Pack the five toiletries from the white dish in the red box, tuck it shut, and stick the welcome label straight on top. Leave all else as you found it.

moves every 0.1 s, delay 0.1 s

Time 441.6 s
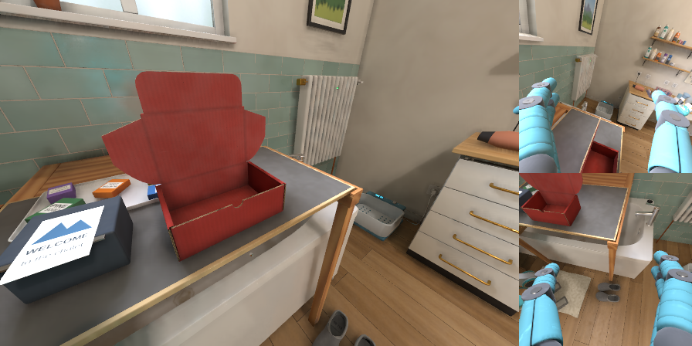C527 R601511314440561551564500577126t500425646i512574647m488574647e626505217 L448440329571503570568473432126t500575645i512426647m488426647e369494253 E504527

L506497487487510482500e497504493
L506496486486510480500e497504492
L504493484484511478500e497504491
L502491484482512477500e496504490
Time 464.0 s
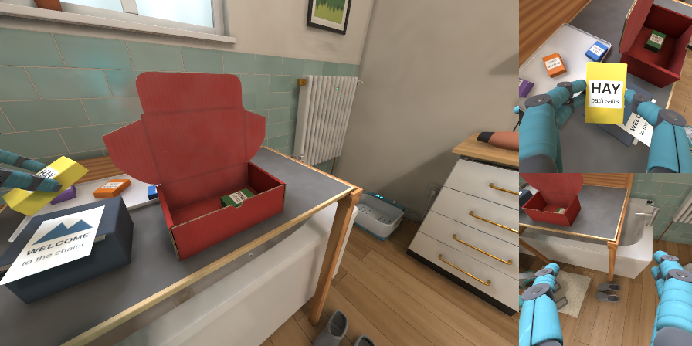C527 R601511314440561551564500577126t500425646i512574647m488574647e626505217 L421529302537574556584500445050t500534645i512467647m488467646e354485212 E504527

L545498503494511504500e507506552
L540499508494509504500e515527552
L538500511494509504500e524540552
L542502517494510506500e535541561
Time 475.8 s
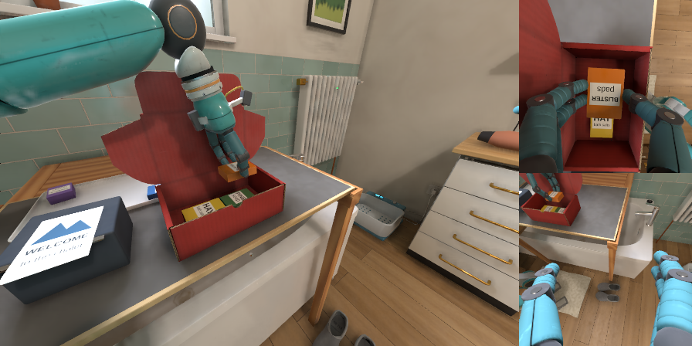C527 R601511314440561551564500577126t500425646i512574647m488574647e626505217 L484538336525596516555500416045t500531645i512469647m488469647e410501284 E504527

hold
hold
L499512500
L497523500500499500500
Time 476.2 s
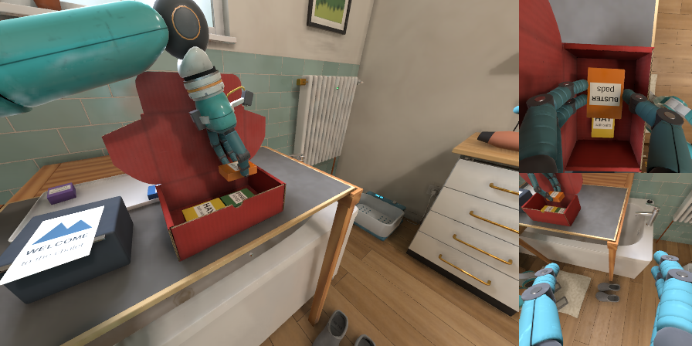C527 R601511314440561551564500577126t500425646i512574647m488574647e626505217 L484540336524596517555501417045t500531645i512469647m488469647e410502283 E504527

L498529500
L499529500
L500525500
L500518500
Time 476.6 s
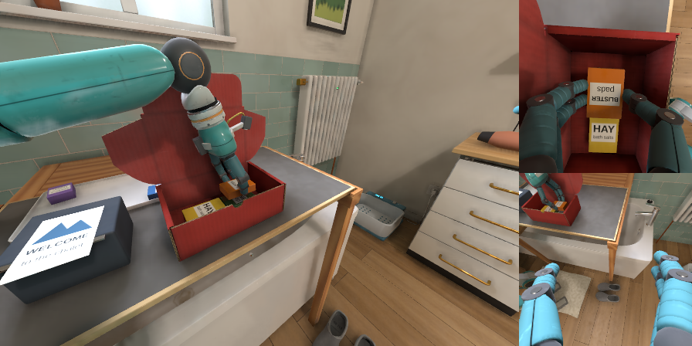C527 R601511314440561551564500577126t500425646i512574647m488574647e626505217 L483552336524596517556500417045t500531645i512469647m488469647e411507280 E504527

L500509500
hold
hold
Lt500496499i500504499m500504499
Lt500501500i500501500m500501500
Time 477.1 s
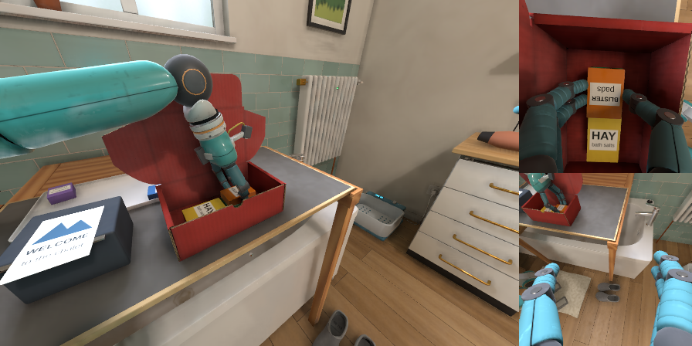C527 R601511314440561551564500577126t500425646i512574647m488574647e626505217 L483554336524596517556501417047t500533645i512469647m488469647e411508280 E504527

Lt500501500i500498500m500498500
Lt500502500i500497500m500497500
Lt500503500i500496500m500496500
Lt500508500i500492500m500492500
Lt500509500
Lt500506500
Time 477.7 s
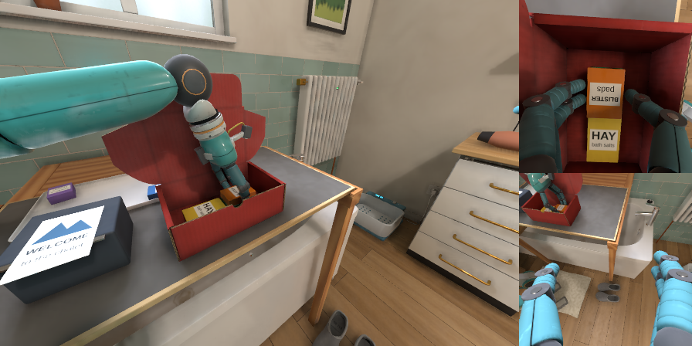C527 R601511314440561551564500577126t500425646i512574647m488574647e626505217 L483554336524596517556501417060t500539645i512462647m488462647e411508280 E504527

Lt500503500
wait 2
L500499500
L500492500
L500478499500500499500
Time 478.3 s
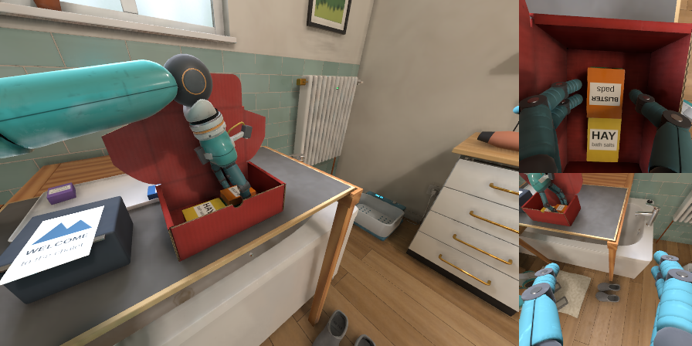C527 R601511314440561551564500577126t500425646i512574647m488574647e626505217 L483553336524596517556501417065t500542645i512460647m488460647e411508280 E504527

L496467494502500497500
L491463484504500494500
L485468474506501490500e461499481
L480480468509501487500
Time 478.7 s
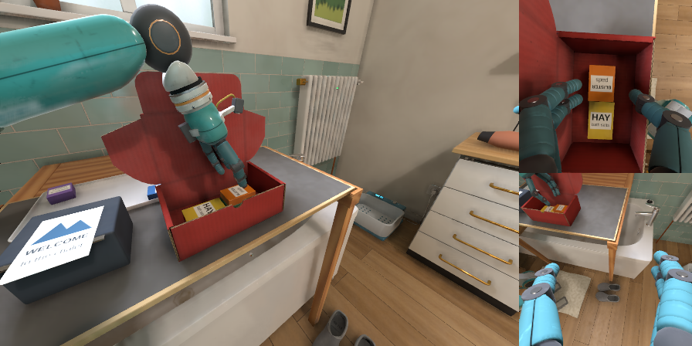C527 R601511314439561551564500577126t500425646i512574647m488574647e626505217 L480538329533592522555500417065t500542645i512460647m488460647e400505277 E504527

L475491464510501485500
L470497462509501485500
L464498464508501487500
L459498467507501489500
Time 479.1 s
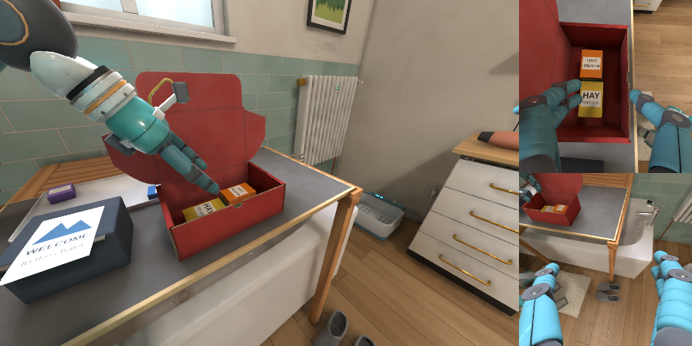C527 R601511314439561551564500577126t500425646i512574647m488574647e626505217 L467535314552578534555500416065t500542645i512460647m488460647e377509253 E504527

L455499472506501491500
L452500478504501494500
L450500484502501496500
L448501491500501499500
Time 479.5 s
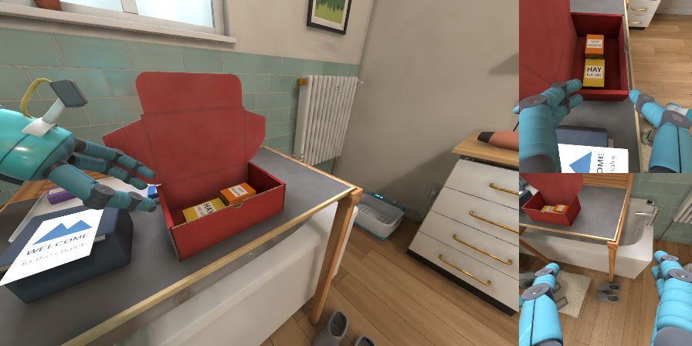C527 R601511314439561551564500577126t500425646i512574647m488574647e626505217 L447534304560570538553501415065t500542645i512460647m488460647e360500227 E504527

L448502501499501501500
L451502512498502503500
L457504525496503506500
L466505537495503508500
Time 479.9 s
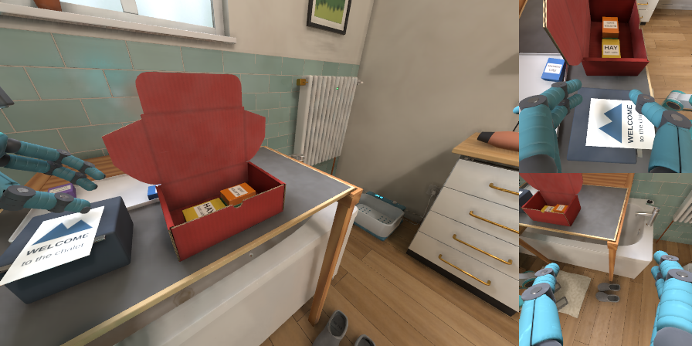C527 R601511314439561551564500577126t500425646i512574647m488574647e626505217 L425535309558574534551500414065t500542645i512460647m488460647e357492222 E504527

L476507545494503510500
L486509550494503512500
L496510552493502513500
L506511551492502514500
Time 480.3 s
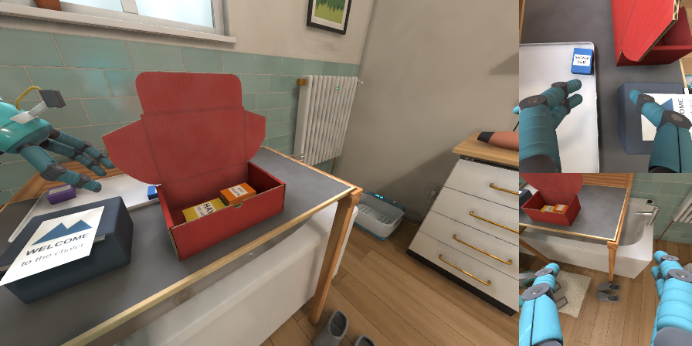C527 R601511314440561551564500577126t500425646i512574647m488574647e626505217 L418539329546585524547500412065t500542645i512460647m488460647e364493245 E504527

L515512545493502515500
L522512536493501516500
L519508523495500512500
L509502510498500506500
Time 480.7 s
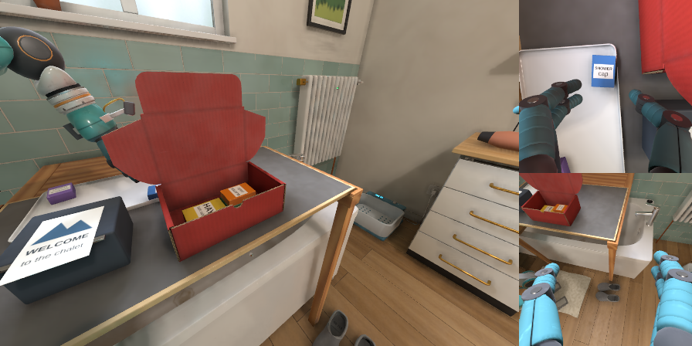C527 R601511314440561551564500577126t500425646i512574647m488574647e626505217 L425544345528595514545500411065t500542645i512460647m488460647e380494267 E504527

L501501502
hold
hold
L507509503t500497500i500502500m500502500
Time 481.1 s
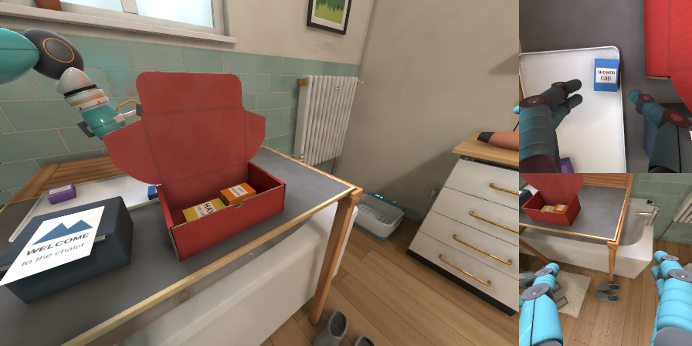C527 R601511314440561551564500577126t500425646i512574647m488574647e626505217 L425545346526596513545500411065t500542645i512460647m488460647e381494269 E504527

L513520507t500494500i500505500m500505500
L513527507t500498500i500502500m500502500
L509526505
L505523502t500502500i500499500m500499500
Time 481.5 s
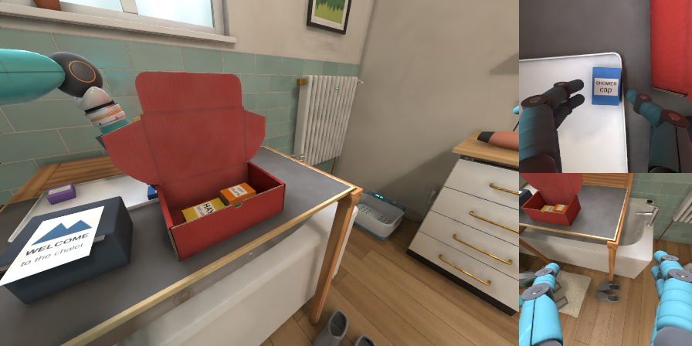C527 R601511314440561551564500577126t500425646i512574647m488574647e626505217 L430555348526596513545500411059t500539645i512462647m488462647e386499271 E504527

L502517501i500499500m500499500
L501509500i500499500
L500503500
hold
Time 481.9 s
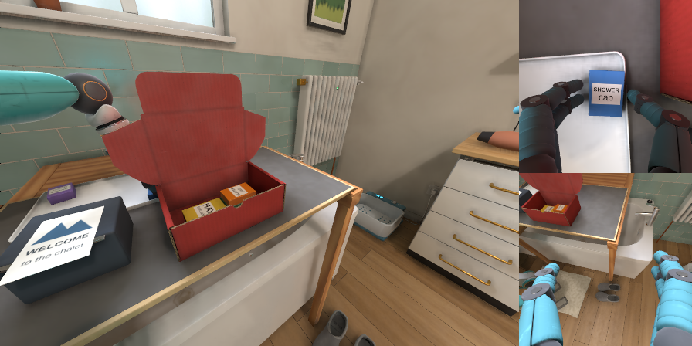C527 R601511314440561551564500577126t500425646i512574647m488574647e626505217 L431559348526596513545500411061t500540645i512462647m488462647e388501271 E504527

hold
Lt500496500i500504500m500504500
Lt500495500i500505500m500505500
Lt500495500i500505500m500505500
Lt500495500i500505500m500505500
Lt500495500i500505500m500505500
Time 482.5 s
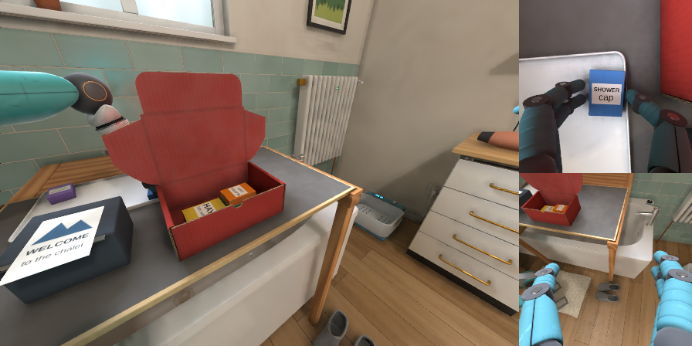C527 R601511314440561551564500577126t500425646i512574647m488574647e626505217 L431559348526596513545500411052t500535646i512466647m488466647e388501271 E504527

Lt500495500i500505500m500505500
Lt500495500i500505500m500505500
L500500500t500499500i500501500m500501500
Lt500496499i500502499m500502499
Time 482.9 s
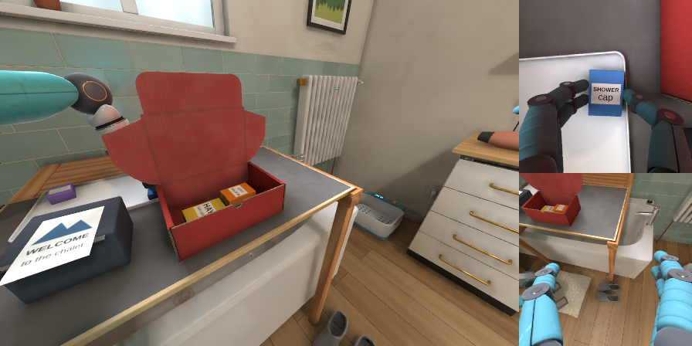C527 R601511314440561551564500577126t500425646i512574647m488574647e626505217 L431559348526596513545500411045t500532646i512470647m488470647e388501271 E504527

Lt500493498i500504499m500505499
L499498500t500490497i500507498m500507498
L497488500501500499500t500491498
L492476500502500496500i500508499m500508499
L482469497504500492500i500507499m500507499
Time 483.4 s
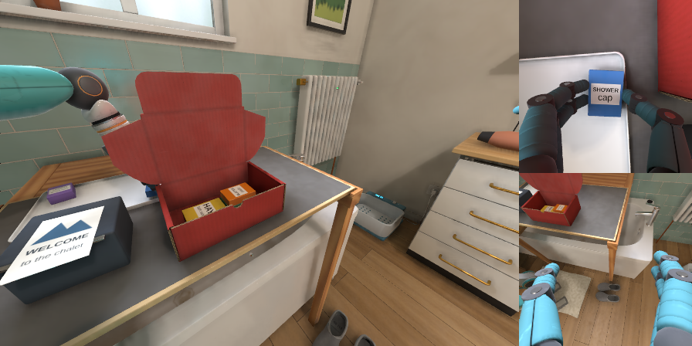C527 R601511314439561551564500577126t500425646i512574647m488574647e626505217 L429554348529595515545500411043t500531645i512470646m488470646e385499270 E504527

L472467493506501487500
L468471488508501485500
L468476482508501484500
L473480472508500484500
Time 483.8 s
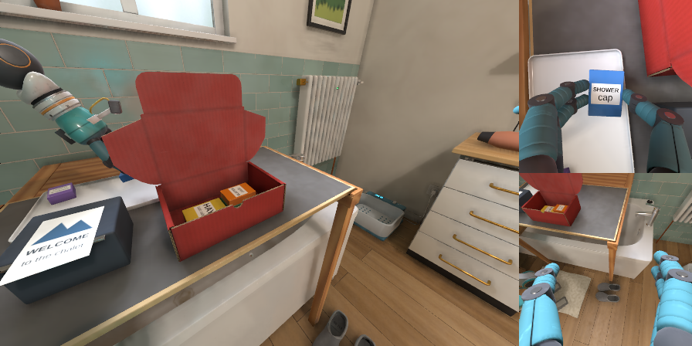C527 R601511314439561551564500577126t500425646i512574647m488574647e626505217 L417541343548584524544500410043t500531645i512471646m488471647e372497256 E504527

L479482463508500485500
L488484455506499488500
L498486451504499491500
L509489450502499494500e481489448
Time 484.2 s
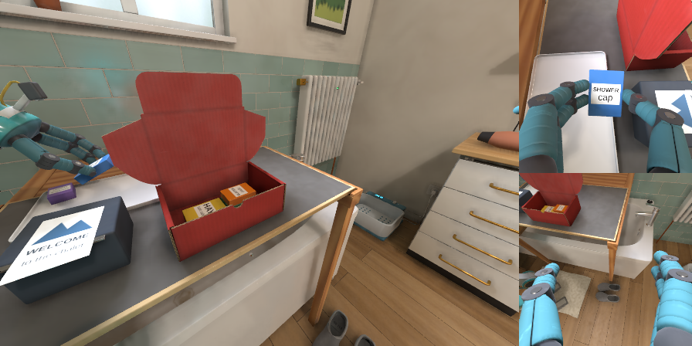C527 R601511314439561551564500577126t500425646i512574647m488574647e626505217 L412533325562572532545501411043t500531645i512471646m488471647e360496233 E504527

L517492451501498496500e486487454
L527494455500497498500e490485462
L535494462499497501500e493484476
L544497474497498503500e496482501
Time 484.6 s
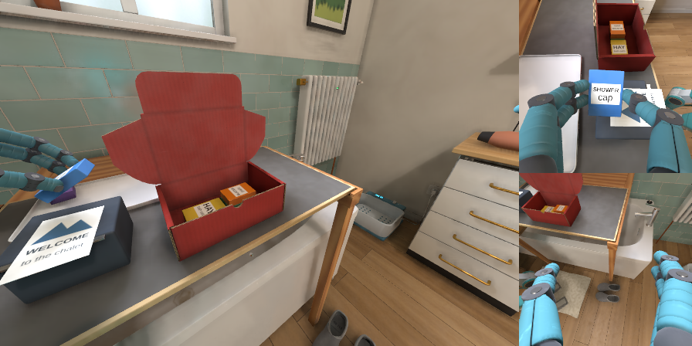C527 R601511314439561551564500577126t500425646i512574647m488574647e626505217 L422530306562570536549501413043t500531645i512471646m488471647e355489216 E504527

L549498487496498505500e500487523
L548499500495498507500e508508540
L544502509495498507500e518532548
L544503516494498508500e530543558
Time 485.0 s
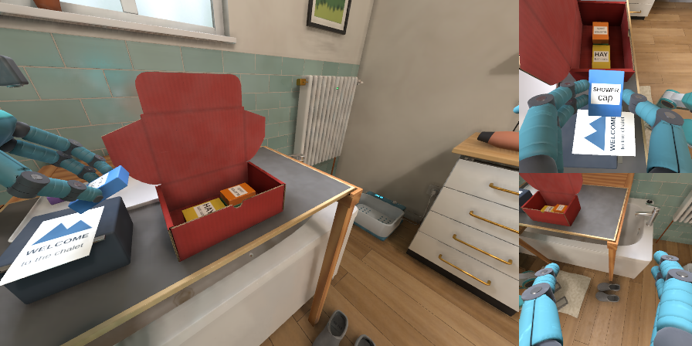C527 R601511314440562551564500577126t500425646i512574647m488574647e626505217 L443530304554578533552500414043t500531645i512471646m488471647e359492231 E504527

L545505522493498510500e540535568
L544507530492498512500e547519572
L540510534491498514500e552508569
L531511534491498514500
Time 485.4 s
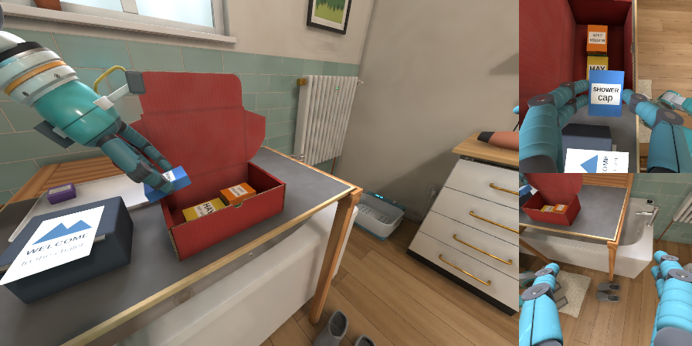C527 R601511314440561551564500576126t500425646i512574647m488574647e626505217 L461534315538589524554500416043t500531645i512471646m488471647e379502261 E504527

L521513531492499513500
L511509521495499509500
L504504509498499504500
hold
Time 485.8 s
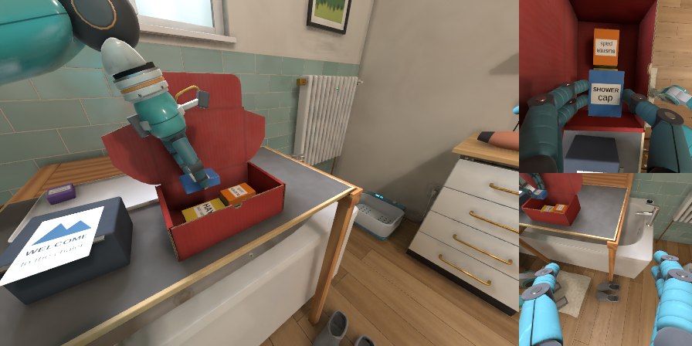C527 R601511314440561551564500577126t500425646i512574647m488574647e626505217 L467538325524596517556500417043t500531645i512471646m488471647e392501274 E504527

hold
L500502499
L499511499
L499522498
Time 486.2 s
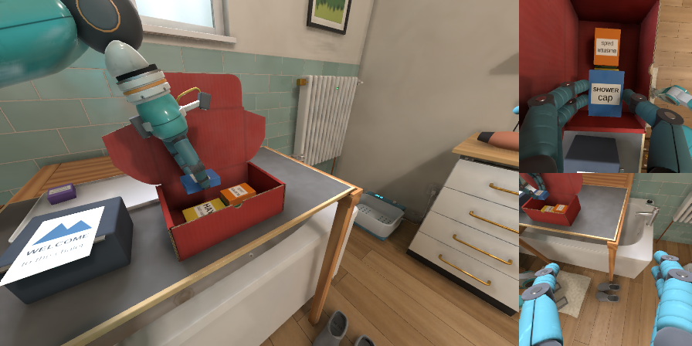C527 R601511314440561551564500577126t500425646i512574647m488574647e626505217 L467540324525595517556500417043t500531645i512471646m488471647e392502273 E504527

L499530498
L500531499
L500525500
L500518500
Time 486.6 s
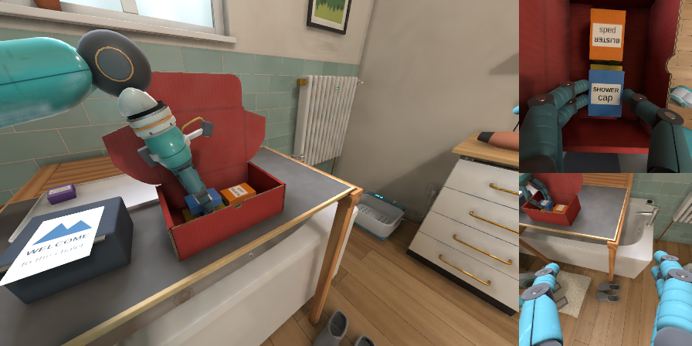C527 R601511314440561551564500577126t500425646i512574647m488574647e626505217 L466552324525595517556500417043t500531645i512471646m488471647e392508270 E504527

L500509500
L500503500
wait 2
L500500500500500500500
hold
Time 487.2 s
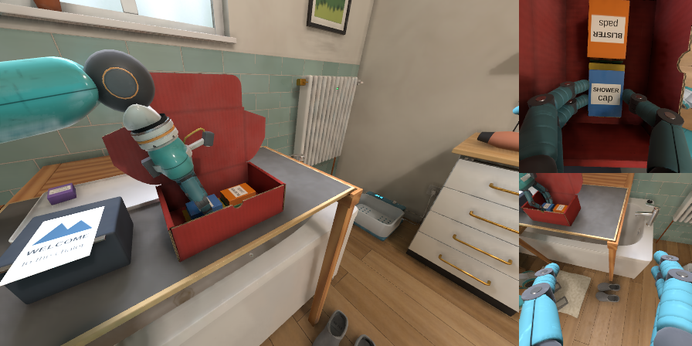C527 R601511314440561551564500577126t500425646i512574647m488574647e626505217 L466554324525595517556501417043t500531645i512471646m488471646e392509269 E504527

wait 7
Lt500496499i500503499m500503499
L500501500t500501500i500499500m500499500
Lt500502500i500498500m500498500
Lt500503500i500497500m500497500
Lt500504500i500496500m500496500
Lt500505500i500495500m500494500
hold
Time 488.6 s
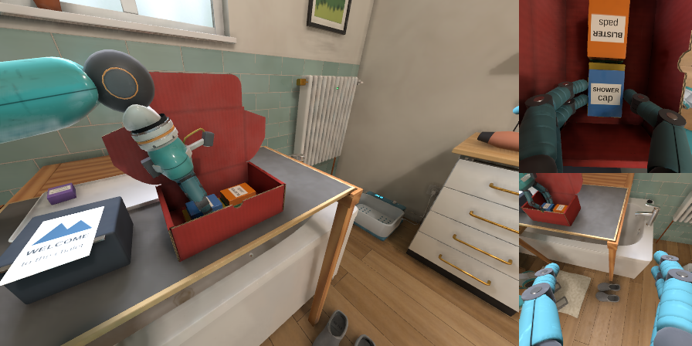C527 R601511314440561551564500577126t500425646i512574647m488574647e626505217 L466555324525595517556500417051t500535645i512467646m488467646e392509269 E504527

Li500497500m500497500
hold
hold
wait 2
L500490499
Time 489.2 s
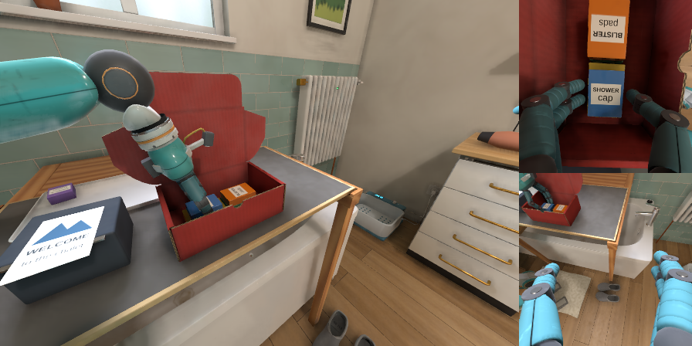C527 R601511314440561551564500577126t500425646i512574647m488574647e626505217 L466555324525595517556500417057t500538645i512464646m488463646e392509269 E504527

L499476499
L496466494501498498500
L491462485503494495500
L486469477505491493500
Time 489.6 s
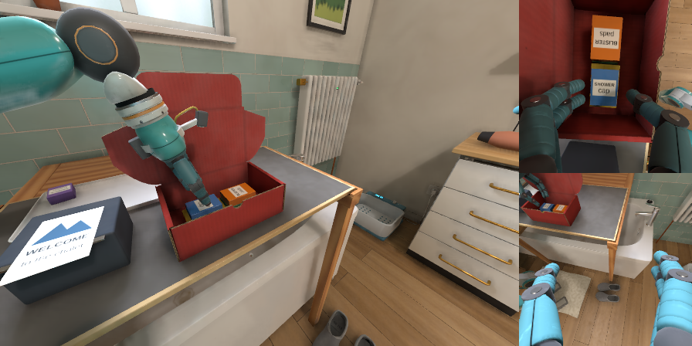C527 R601511314439561551564500577126t500425646i512574647m488574647e626505217 L465541321528594521559500420057t500538645i512464646m488463646e388505268 E504527

L482482473507489492500
L477493473508487491500
L474497476508486491500
L470499482508485493500
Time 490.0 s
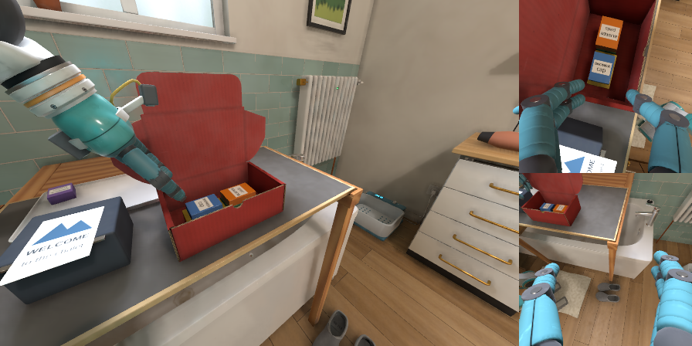C527 R601511314439561551564500577126t500425646i512574647m488574647e626505217 L455536310534586537574500432057t500538645i512464646m488463646e373505251 E504527

L466500487508485494500
L462501493507484495500
L459501498506483496500e480489457
L456501502505483497500
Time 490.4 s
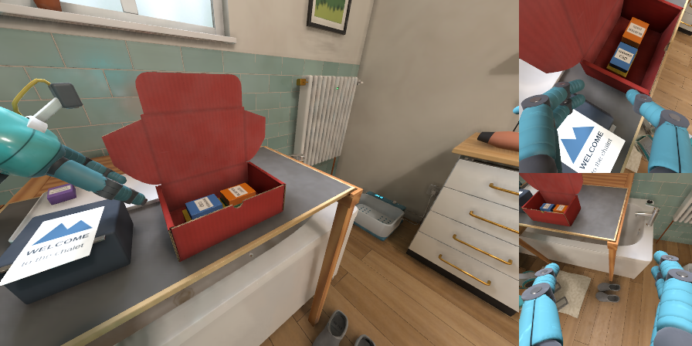C527 R601511314439561551564500577126t500425646i512574647m488574647e626505217 L439536307529579554588500452057t500538645i512464646m488463646e362502231 E504527

L455501506504483499500
L456501510504482499500
L457502513503482499500
L458503514501482500500
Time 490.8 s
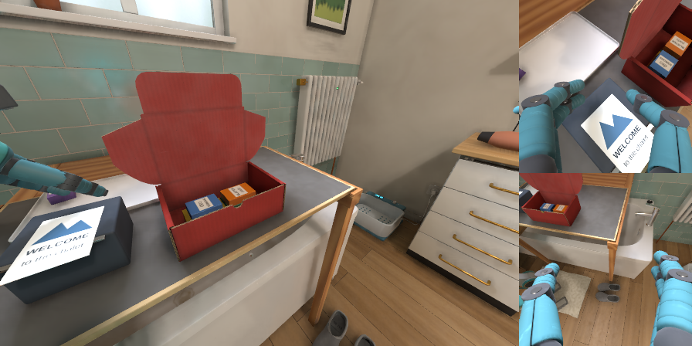C527 R601511314439561551564500577126t500425646i512574647m488574647e626505217 L419536311516575564597500477057t500538645i512464646m488463646e359500219 E504527

L460503516500481501500e501504498
L464504518499481501500e503505506
L467504519499482500500e505507511
L470505519498482500500e505508515
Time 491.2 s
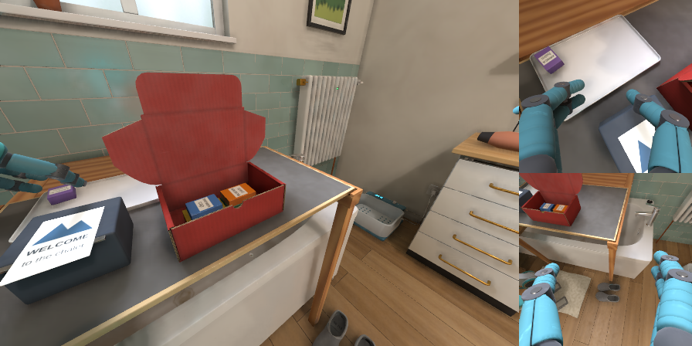C527 R601511314440561551564500577126t500425646i512574647m488574647e626505217 L402538319497576565600500505057t500538645i512464646m488463646e360503220 E504527

L472506519496481500500
L474505520496482500500
L475505520495483499500
L476507520495482498500
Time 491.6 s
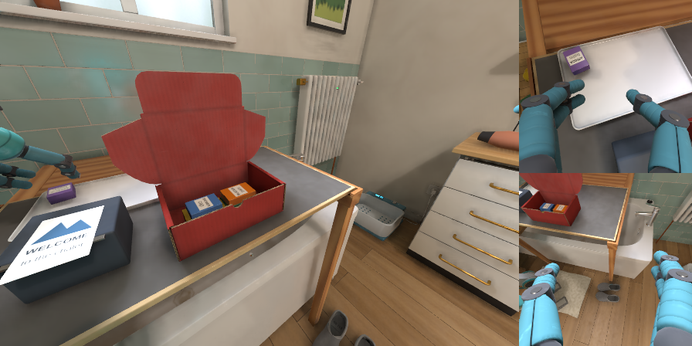C527 R601511314440561551564500577126t500425646i512574647m488574647e626505217 L390540327481580557595500531057t500538645i512464646m488463646e364506230 E504527

L477506520495482498500
L478507520494483498500
L477506520494483497500
L477507519495483496500
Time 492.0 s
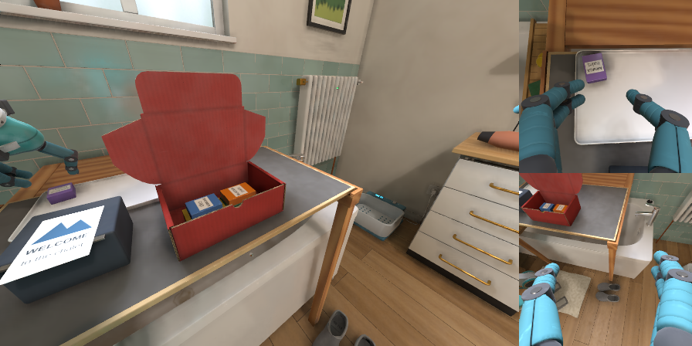C527 R601511314440561551564500577126t500425646i512574647m488574647e626505217 L380543336471585543583500556057t500538645i512464646m488463646e369508242 E504527

L477506518495484496500
L484505513496488497500
hold
L499500501500499500500
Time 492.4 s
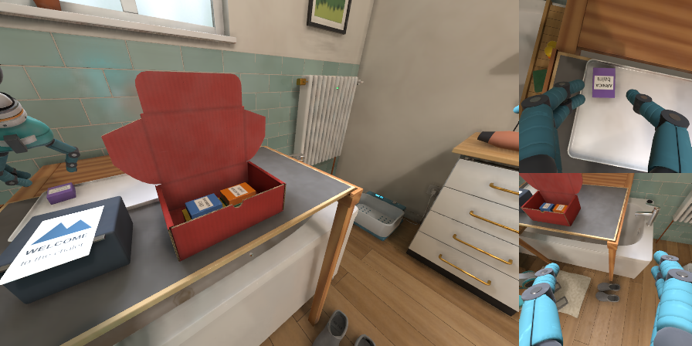C527 R601511314440561551564500577126t500425646i512574647m488574647e626505217 L373545341468589533572500569057t500538645i512464646m488463646e374507250 E504527

hold
L500500500t500499500i500501500m500501500
L498507501t500498500i500502500m500502500e500499499
L495517504500499500500t500494500i500504500m500504500e502502501
